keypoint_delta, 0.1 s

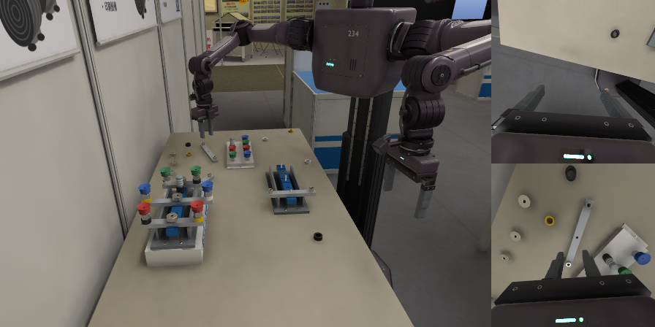R -177 506 1344, 0 100 1, 70 -1 71, 36. L 357 418 664, 0 100 0, -20 0 98, 110. Base. Camera 609, -1 44 90, 100 2 0

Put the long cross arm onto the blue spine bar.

R500515509493501511509501490 L500500500 B500500500
